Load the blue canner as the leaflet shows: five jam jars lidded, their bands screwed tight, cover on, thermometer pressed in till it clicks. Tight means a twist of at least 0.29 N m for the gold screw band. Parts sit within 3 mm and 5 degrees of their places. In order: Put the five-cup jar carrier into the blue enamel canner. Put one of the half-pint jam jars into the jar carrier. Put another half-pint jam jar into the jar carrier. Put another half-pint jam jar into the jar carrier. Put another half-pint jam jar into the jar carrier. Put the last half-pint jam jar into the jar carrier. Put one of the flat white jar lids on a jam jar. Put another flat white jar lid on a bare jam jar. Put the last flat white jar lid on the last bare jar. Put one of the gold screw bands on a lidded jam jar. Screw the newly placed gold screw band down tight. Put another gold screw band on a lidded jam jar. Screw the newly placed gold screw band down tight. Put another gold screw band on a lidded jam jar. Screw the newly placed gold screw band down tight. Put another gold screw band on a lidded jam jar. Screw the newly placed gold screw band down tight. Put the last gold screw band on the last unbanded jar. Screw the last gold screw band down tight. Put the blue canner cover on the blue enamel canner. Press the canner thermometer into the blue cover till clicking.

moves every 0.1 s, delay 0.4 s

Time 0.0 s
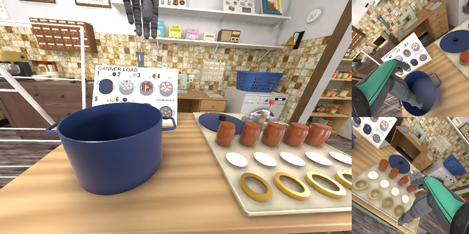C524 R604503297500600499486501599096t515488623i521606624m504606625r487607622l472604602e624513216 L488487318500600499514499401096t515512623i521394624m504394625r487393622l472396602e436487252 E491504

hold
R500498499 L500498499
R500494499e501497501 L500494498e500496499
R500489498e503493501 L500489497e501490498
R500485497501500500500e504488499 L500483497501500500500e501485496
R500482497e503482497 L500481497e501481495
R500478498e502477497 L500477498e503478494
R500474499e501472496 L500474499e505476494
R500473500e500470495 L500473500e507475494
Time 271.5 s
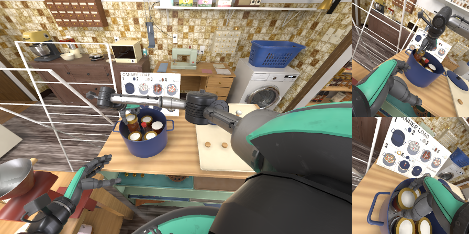C543 R442609363495600499522502598061t515507624i523584625m506583625r490543556l478542551e523560325 L444610295569547554562499422091t515506624i521400625m504400625r487400621l472400605e436599166 E468542

R503470491500448500500e523489504
R506474484499448500500
R509480476499448500500 L500499500
R513488464499448500500 L501496503502500497500
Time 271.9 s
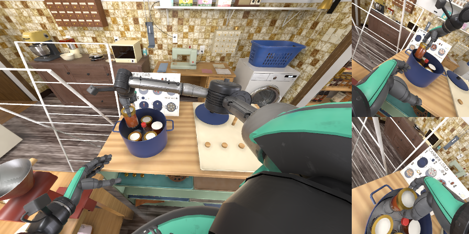C543 R442596362497600496453502588061t515507624i523584625m506583625r490543556l478542551e540553330 L444610295569547554562499422091t515506624i521400625m504400625r487400621l472400605e436599166 E468542

R517495452499448500500 L501491508505500494500
R520499445499448500500 L501485514508500490500
R521501443498448500500 L501480518511500488500
R519502444498448499500e494505499 L501479519512499487500
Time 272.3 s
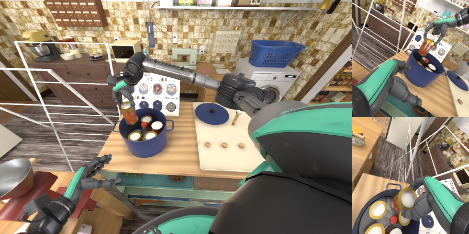C543 R444587358501600495410503543061t514507624i523584625m506583625r490543556l478542551e547550331 L444610295569547554562499422091t515506624i521400625m504400625r487400621l472400605e436599166 E468542

R515501446499448499500e483502500 L502481518511499487500
R506499453499448499500e469502499 L501485514508499489500
R496498461499448498500e454500497 L500489509506500493500
R486496469499448498500e442495494
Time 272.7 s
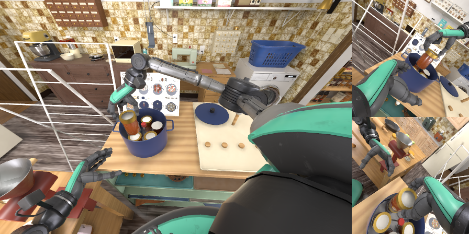C543 R452585336503600497407502464061t514507624i523584625m506583625r490543556l478542551e551554330 L445604300574533558562500422091t515506624i521400625m504400625r487400621l472400605e434601170 E468542

R481495473499449498500t504537493e438489490 L499498501501500499500
R480495478499453498500e442479488
R482495482500459499500e452469488 Lt500496500i500503500m500503500r500503500l500501501
R487496488500470499500e466471489 Lt500494501i500504501m500501500l500502501
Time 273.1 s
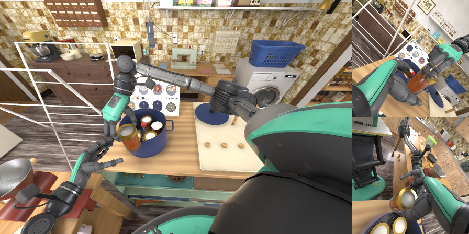C543 R455586317505600501455503411061t514507624i523584625m506583625r490543556l478542551e540555330 L445597307577514562563500422091t515506624i521400625m504400625r487400621l472400605e433603175 E468542

R492496492500481500500e478480492 Lt501481502i500510502m500505500
R497497496500491500500e489489496 Lt500496500i500503500m500501500
Lt500504499i500499499m500501500
Li500495499
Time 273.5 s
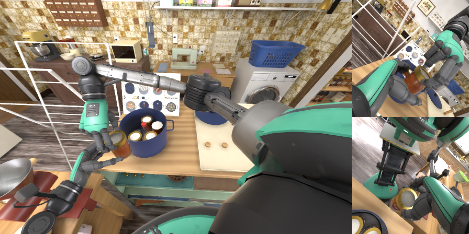C543 R448585309505600503519502402061t515507624i523584625m506583625r490543556l478542551e518547326 L446596307577513562563500422090t515506624i521401625m504401625r487400621l472400605e433603175 E468542

R500499500 Lt500506499
hold
hold
hold
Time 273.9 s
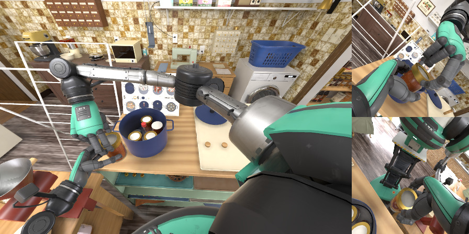C543 R446584307504600504536502407061t515507624i523584625m506583625r490543556l478542551e512541323 L446596307577513562563500422077t515497625i521407626m504404625r487402621l473403606e433603175 E468542

L501499501t500493500i500505500m500506500r500507500l500505502
Lt500488500i500511500m500511500r500512500l500510503
L500499501t500487500i500511500m500512500r500513500l500511503
Lt500488500i500511500m500512500r500513500l500512501
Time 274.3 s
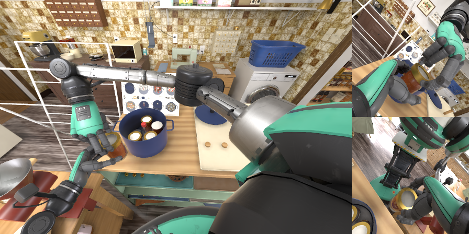C543 R445584307504600504536502407061t515507624i523584625m506583625r490543556l478542551e512541323 L446596307577513562563500422084t515503624i521403625m504404625r487402621l473403606e433603175 E468542

Lt500489500i500511500m500511500r500511500l499507499
Lt500492500i500502500m500501500r500501500l499500498
Lt501474497i500508500m501503499r500503500
R500498500501501500500 Lt503458490i500516498m501507498r501504500
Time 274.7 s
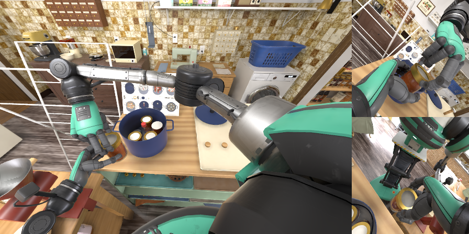C543 R445584307504600504536502407061t515507624i523584625m506583625r490543556l478542551e512541323 L446596307577513562563500422065t515493624i521413626m504413625r487413621l473414610e433603175 E468542

R500498500501508500500e506494503 Lt504456488i499520497m500511497
R500498500500518500500e514492507 Lt504455487i499524496m500516497l500501500
R500498500500530501500 Lt504456486i499525495l500503500
R500500500500540501500
